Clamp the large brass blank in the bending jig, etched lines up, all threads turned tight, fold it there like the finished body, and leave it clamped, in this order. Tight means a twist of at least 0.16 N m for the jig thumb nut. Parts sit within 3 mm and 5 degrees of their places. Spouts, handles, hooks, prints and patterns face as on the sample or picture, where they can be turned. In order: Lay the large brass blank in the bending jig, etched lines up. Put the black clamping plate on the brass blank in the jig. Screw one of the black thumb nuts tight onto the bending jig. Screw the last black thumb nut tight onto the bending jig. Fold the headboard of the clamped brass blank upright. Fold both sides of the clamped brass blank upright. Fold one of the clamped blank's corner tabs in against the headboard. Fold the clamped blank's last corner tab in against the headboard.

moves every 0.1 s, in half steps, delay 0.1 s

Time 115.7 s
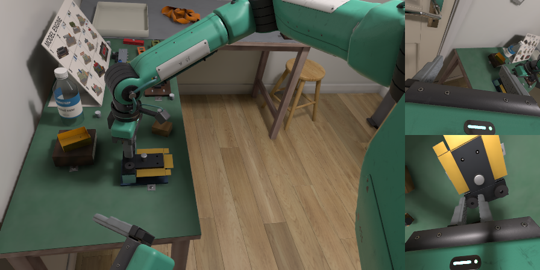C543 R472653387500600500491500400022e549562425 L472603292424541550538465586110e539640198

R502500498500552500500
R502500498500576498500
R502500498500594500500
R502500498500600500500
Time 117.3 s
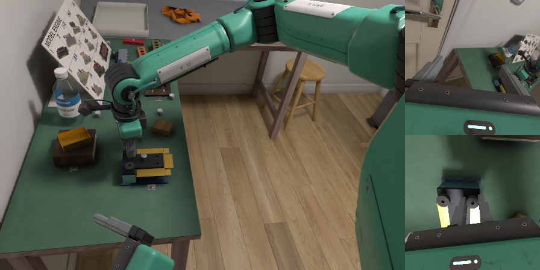C543 R471653387499600500472500596022e552568425 L472603292424541550538465586110e539640198

R504498499498604500500
R505498497498604500500
R505498497498602500500
R505498497498602502500e500508498
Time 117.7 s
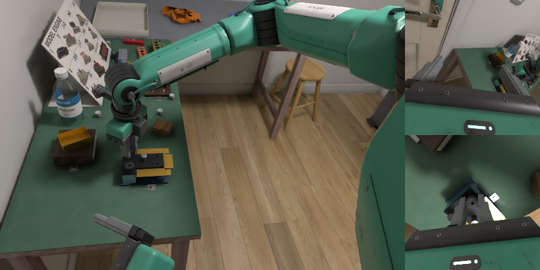C543 R471653387499600501548500588022e553570424 L472603292424541550538465586110e539639197

R503498496498602502500
R503498496498602502500
R503498496498602502500
R503498496498602502500
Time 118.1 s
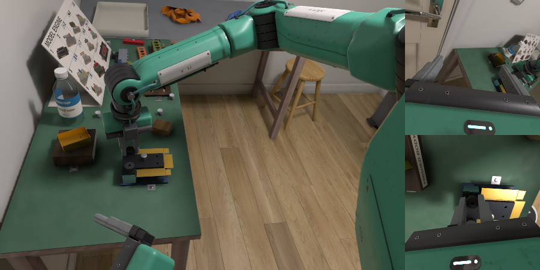C543 R472653388500600501596500529022e553572424 L472603292424541550538465586110e539640198

R503498496498602502500
R503498496500602502500e502508498
R503498496500600502500
R503498496500586502500
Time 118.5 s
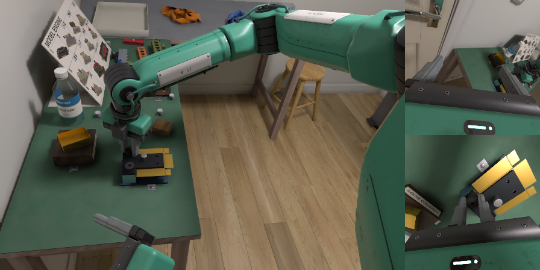C543 R472653388501600501589500454022e554575423 L472603292424541550538465586110e539640198

R503498496500566502500
R503498496500536502500
hold
hold
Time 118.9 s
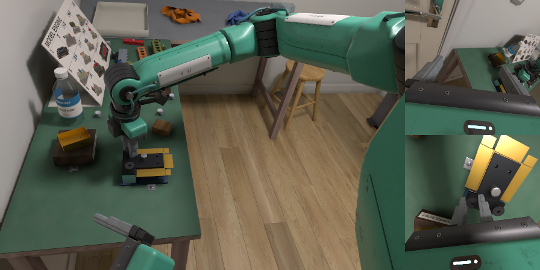C543 R472653387501600500564500423022e555576423 L472603292424541550538465586110e539640198

R503498496500496502513
R503498496500488502500
R500498498502466502500
R498498498502440502500
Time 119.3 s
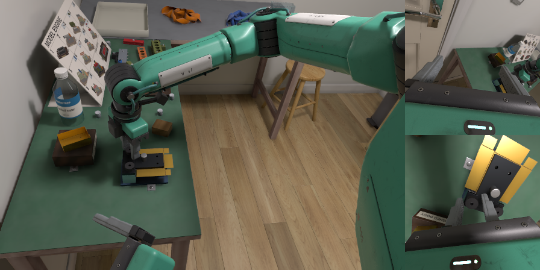C543 R472653387500600500569500427035e555576423 L473603292424541550538465586110e539640198

R500498498500416500500
R500496498500400500500e493484503
R500496498500394500500
R502496498500392500500
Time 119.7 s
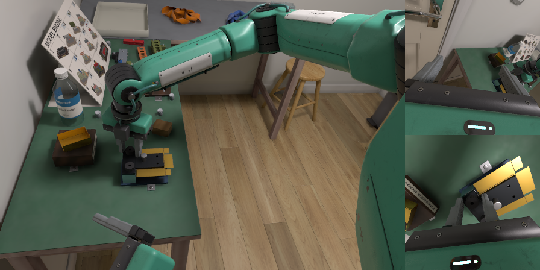C543 R472653387500600500599500485035e554574424 L472603292424541550538465586110e539640198

R502498498502392500500
R500498498502392500500
R500498498500392500500e492486501
R500496498500392500500
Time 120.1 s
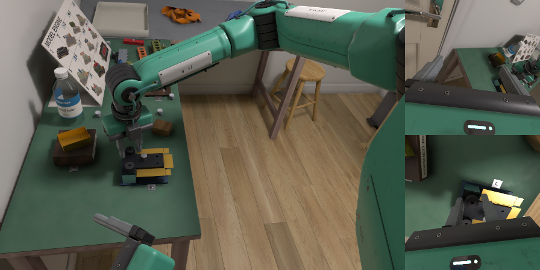C543 R472653387500600500579500562035e554572424 L472603292424541550538465586110e539640198

R502498498500392500500
R502498498500390500500
R502498498502390500500
R500496498502392500500
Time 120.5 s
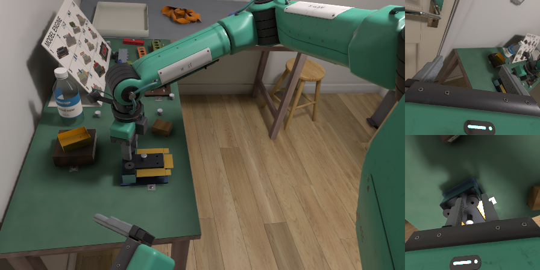C543 R472653387500600500508500600035e553570425 L472603292424541550538465586110e539639197

R500496498500392500500e492486501
R500498498500392500500
R502498498500392500500
R502498498500392500500
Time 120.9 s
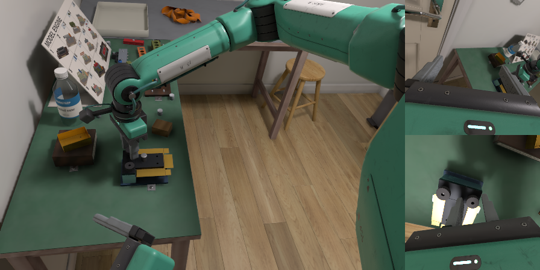C543 R472653387500600500432500574035e552567425 L472603292424541550538465586110e539639197

R502498498500392500500
R502498498502392500500
R500496498502390500500e488488498
R500496498500390500500
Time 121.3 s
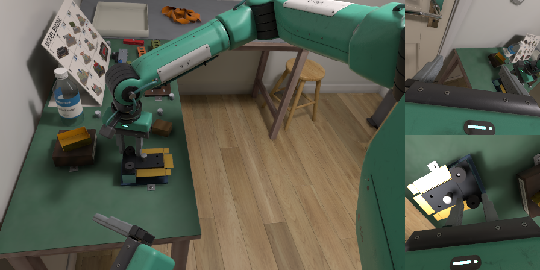C543 R472653387500600500400500500035e551566425 L472603292424541550538465586110e539639197

R500498498500392500500
R502498498500392500500
R502498498502392500500
R502498498502392500500
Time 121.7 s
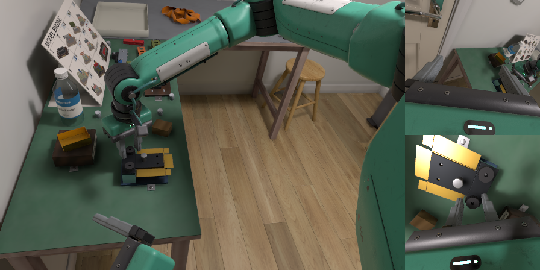C543 R472653387500600499432500427035e550564425 L472603292424541550538465586110e539640197

R502498498502392500500e490488498
R500496498500394500500
R500496498500410498500
R502498498502430498500
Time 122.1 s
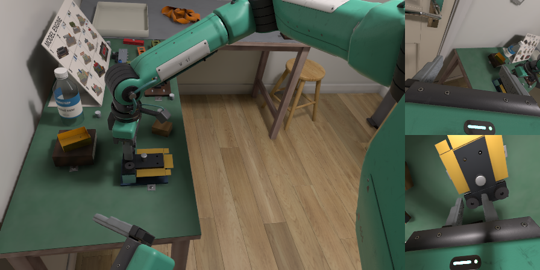C543 R472653387500600500505500400035e549561425 L472603292424541550538465586110e539640197

R502498498502460500500
hold
hold
R500498498500506500494
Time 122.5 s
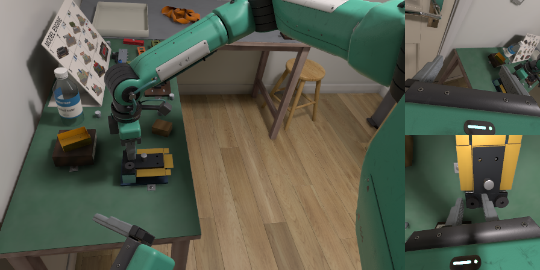C543 R472653387500600501529501404035e549561425 L472603292424541550538465586110e539640197

R500498498500514500500
R500498498500534500494
R502496498500556500500
R502496498500580500494
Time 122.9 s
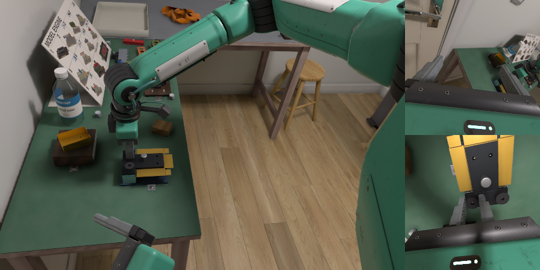C543 R472653387500600500511500401024e549561425 L472603292424541550538465586110e539640197

R500498498500600502500e502502500
R500498498500608502500
R500498498498608500500
R502498498498608500494
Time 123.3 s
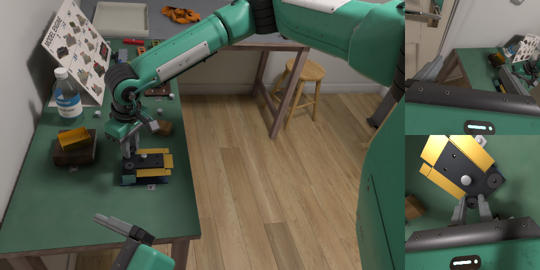C543 R472653387500600500441500420022e549562425 L473603292424541550538465586110e539640197

R502498498500610500500
R502498498500610502500
R502498498500608502500
R502498498500608500500e502502500
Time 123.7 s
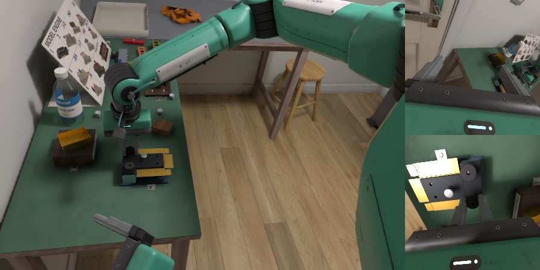C543 R472653387500600500401500489022e550565425 L472603292424541550538465586110e539640197

R502498498500610500500
R502496498500610502500
R504496499500608502500
R504496499500608502500
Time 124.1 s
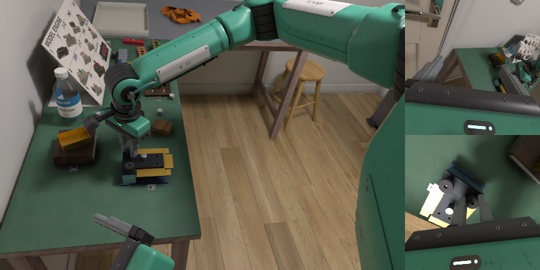C543 R471653387500600500425500566022e551566425 L472603292424541550538465586110e539640197

R504496499500608500500
R504496499500608500500
R504496499500610500500e500506498
R504496499498610500500
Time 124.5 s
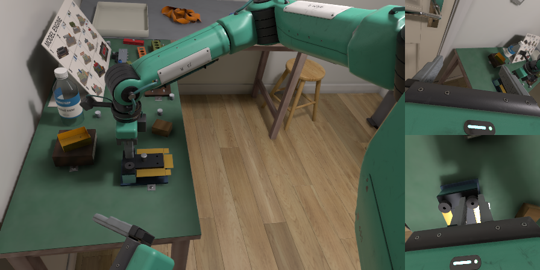C543 R471653387499600500497500600022e552569425 L472603292424541550538465586110e539640197

R505496497498608500500
R505496497498608500500
R505496497498608500500
R505496497498608500500e500506498
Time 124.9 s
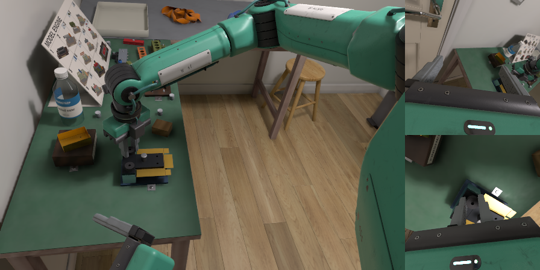C543 R471653388499600501571500570022e553571424 L472603292424541550538465586110e539639197

R505496497498610500500
R503496496498610502500
R503496496498608502500
R503496496498608502500
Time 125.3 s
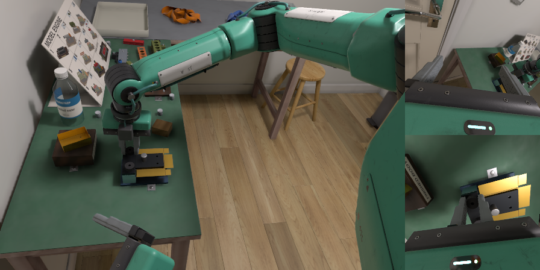C543 R472653388500600501600500495022e554573424 L472603292424541550538465586110e539639197

R503496496500606502500
R503496496500590500500e498506498
R503496496500570500500
R503496496500540500500
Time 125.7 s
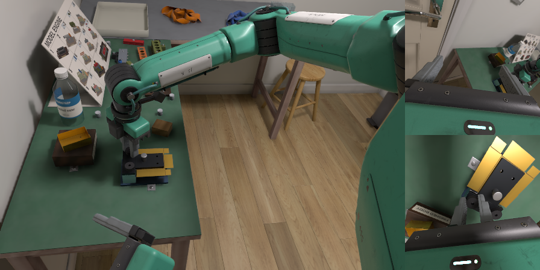C543 R472653388500600501571500430022e555576423 L472603292424541550538465586110e539639197

hold
hold
R501496496500494500513
R501496496500486500500
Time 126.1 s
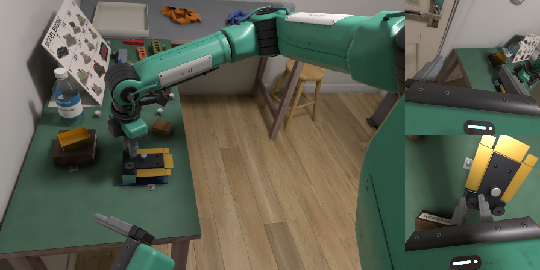C543 R472653388500600501563500422024e555576423 L472603292424541550538465586110e539640197

R500496498500466500500
R500498498500442500500
R500498498500418500500
R502498498500400500500
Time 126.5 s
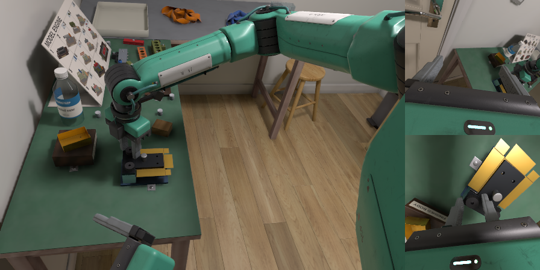C543 R472653387500600500585500447035e554575423 L472603292424541550538465586110e539640197

R502498498502392500500
R502496498502392500500e493484503
R500496498500392500500
R500498498500392500500
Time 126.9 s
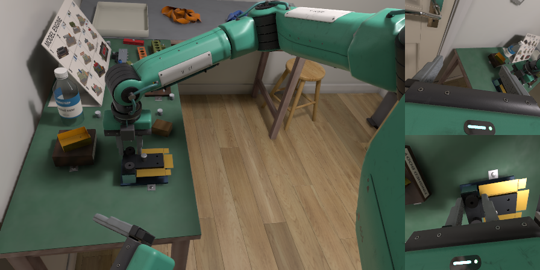C543 R472653387500600501597500525035e554573424 L472603292424541550538465586110e539640197

R502498498500392500500
R502498498500390500500
R500498498500390500500e494486501
R500496498502392500500
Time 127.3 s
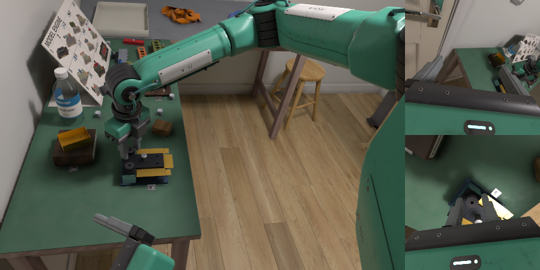C543 R472653387500600500547500588035e553571424 L472603292424541550538465586110e539640197

R502496498502392500500
R502498498500392500500
R500498498500392500500
R500498498500392500500
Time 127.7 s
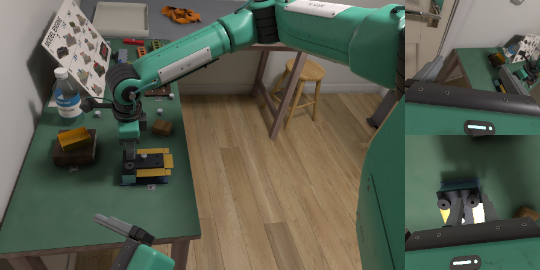C543 R472653387500600500468500595035e552568425 L472603292424541550538465586110e539639197

R503498496500390500500e492486501
R502496498500390500500
R500496498502392500500
R500498498502392500500
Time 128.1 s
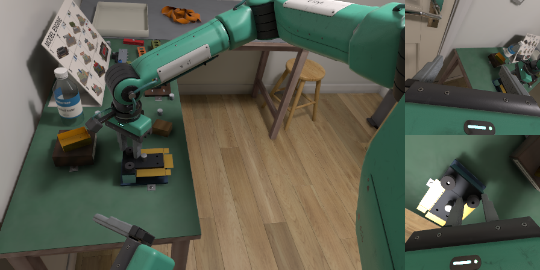C543 R472653387500600499408500540035e551566425 L472603292424541550538465586110e539639197

R502498498500392500500
R502496498500392500500
R502498498500392500500
R502498498500390500500e490488498
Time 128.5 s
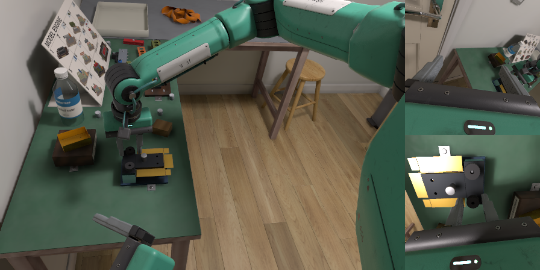C543 R472653387500600499408500460035e551565425 L472603292424541550538465586110e539639197

R500498498502390500500
R500496498502392500500
R500496498502392500500
R502498498502394500500
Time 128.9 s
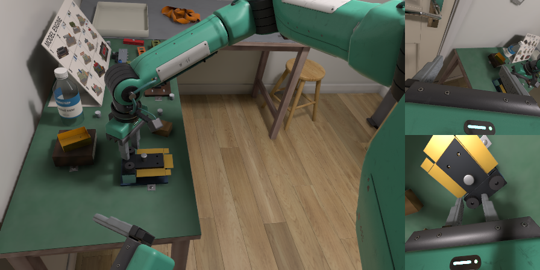C543 R472653387500600500467500406035e549562425 L472603292424541550538465586110e539639197

R502498498500410498500
R500498498500430498500
R500498498500460500500
hold
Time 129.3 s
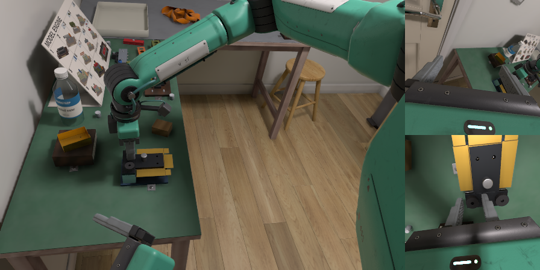C543 R472653387500600500527500404035e549562425 L472603292424541550538465586110e539639197

R502496498
hold
R502498498502502500494
R500498498502504500500
R500498498500512500500
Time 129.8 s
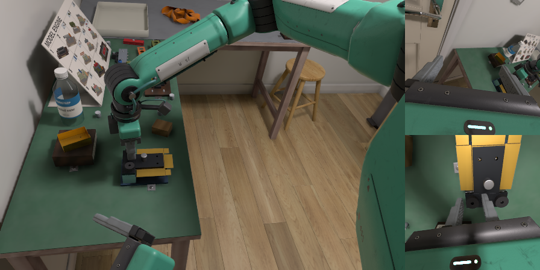C543 R472653387500600500529500404033e549561425 L472603292424541550538465586110e539639197

R502496498500534500494e496496499
R502498498500558500500
R500496498500582500494
R502496498500600502500
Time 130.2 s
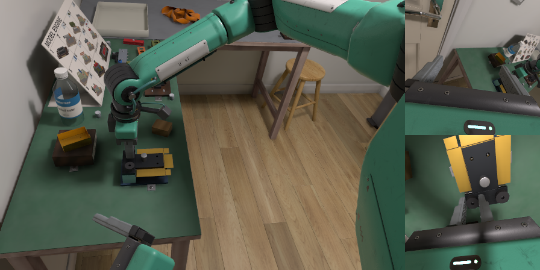C543 R472653387500600500504500400023e549561425 L472603292424541550538465586110e539639197

R502496498500606502500
R502496498498608500500
R502496498498610500494e498508498
R502496498500610500500
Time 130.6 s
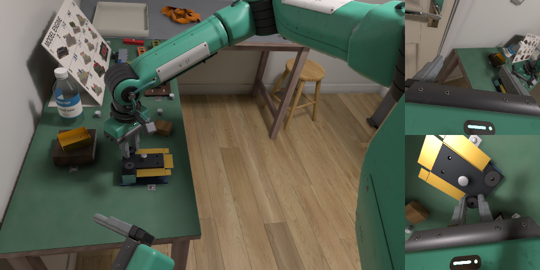C543 R472653387500600500433500426022e550564425 L472603292424541550538465586110e539639197

R502496498500608500500
R502496498500608502500
R502496498500610502500e504504501
R502496498500610502500
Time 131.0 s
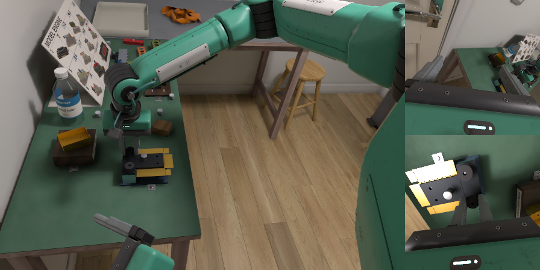C543 R472653387500600500400500499022e551565425 L472603292424541550538465586110e539640197

R502496498500608502500
R502496498500608502500
R504496499500608502500
R504496499500610500500
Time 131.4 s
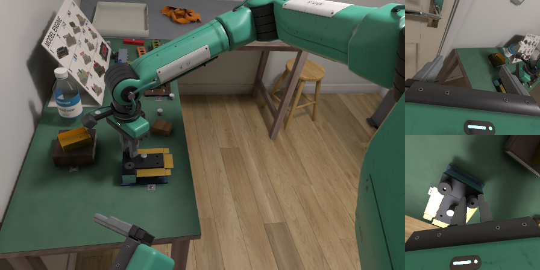C543 R471653387500600500432500573022e551567425 L472603292424541550538465586110e539640198

R504496499500610500500e500506498
R504496499500608500500
R504496499498608500500
R505496497498610500500
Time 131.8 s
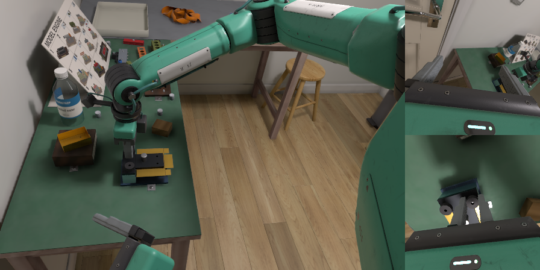C543 R471653387499600500507500600022e552569425 L472603292424541550538465586110e539639197

R505496497498610500500
R505496497498608500500e500506498
R505496497498608500500
R505496497498608500500
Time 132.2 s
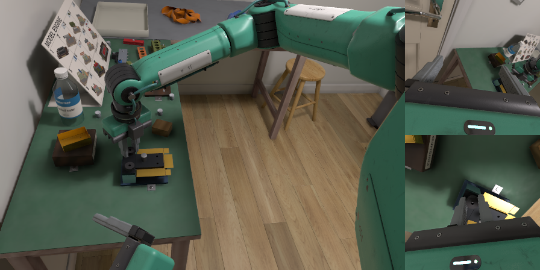C543 R471653388499600501578500562022e553571424 L472603292424541550538465586110e539639197

R503496496498608502500
R503496496500610502500
R503496496500610502500
R503496496498606500500e500508498
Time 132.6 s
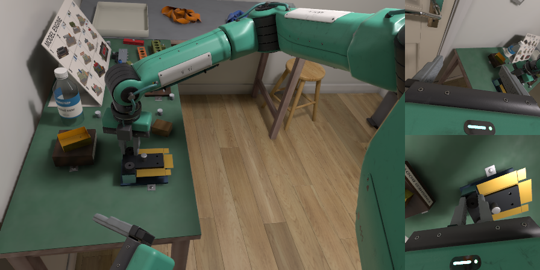C543 R472653388500600501599501485022e554574424 L472603292424541550538465586110e539639197

R502496498498592500500
R502496498500572500500
R502496498500542500500
R503496496500518500500
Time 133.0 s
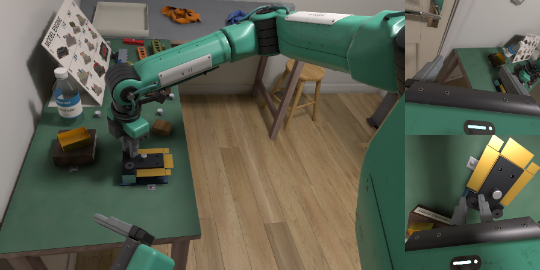C543 R472653388500600500568500427022e555576423 L472603292424541550538465586110e539640197

hold
hold
R501496496500496500513
R501496496500488500500
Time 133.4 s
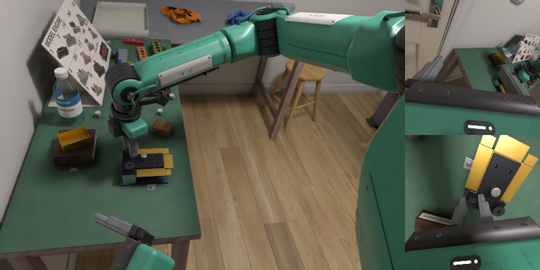C543 R472653388500600500563500422022e555576423 L472603292424541550538465586110e539640197

R500496498500472500500
R500498498500452500500
R502498498502430500500
R502498498502416500500
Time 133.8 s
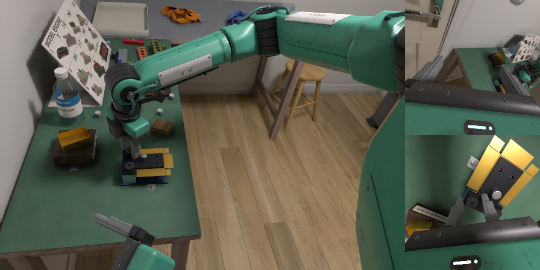C543 R472653387500600500578500438035e555576423 L472603292424541550538465586110e539640197

R502498498500410500500e493484503
R500498498500410500500
R500496500500410500500
R502498498500410500500
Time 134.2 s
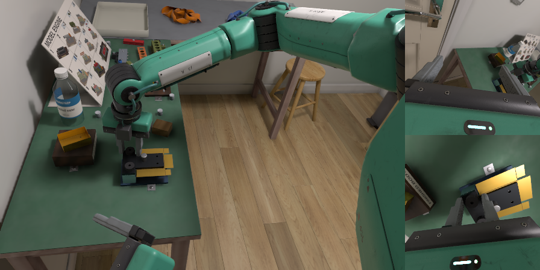C543 R472653387500600500600500499035e554573424 L472603292424541550538465586110e539640197

R502496498502424500500
R500496498502442500500
R500498498500468500500
hold
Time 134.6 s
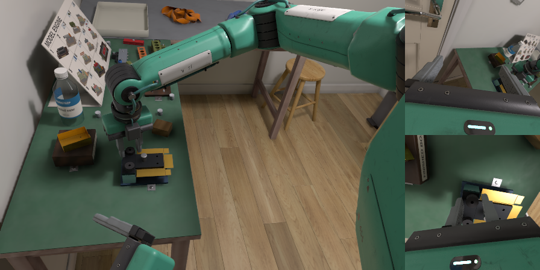C543 R472653387499600501585500553035e553571424 L472603292424541550538465586110e539640197

R502498498500498500500
hold
hold
R502498498500506500465
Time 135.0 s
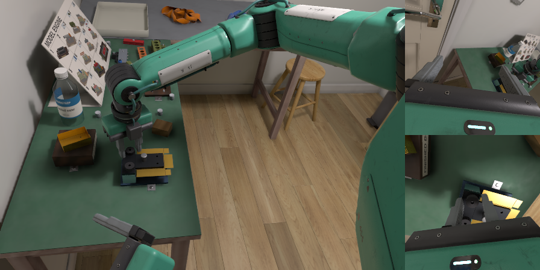C543 R472653387500600500582500557035e553571424 L472603292424541550538465586110e539640197

R502498498500510500500
R500498498500516500500
R502498498500522500500
R502498498500526502500
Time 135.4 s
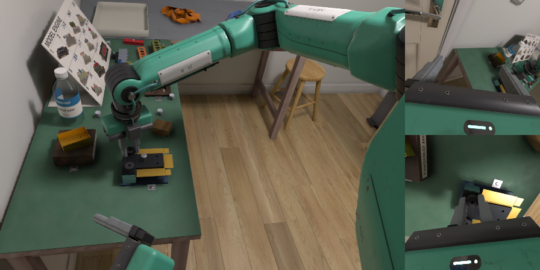C543 R472653387500600500585500552022e553572424 L472603292424541550538465586110e539640197

R502498498500526500500
R502496500500526500500
R502496500500524500500
R502498500502522500500
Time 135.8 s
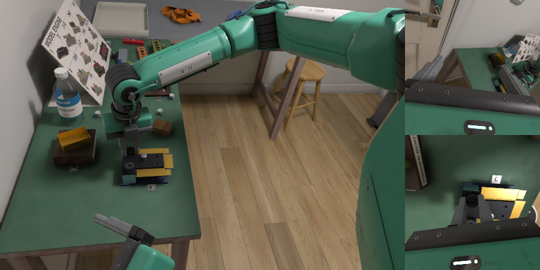C543 R472653387500600500593500537021e554572424 L472603292424541550538465586110e539640197

R502498500502518500500
hold
R502498500500506500500
hold
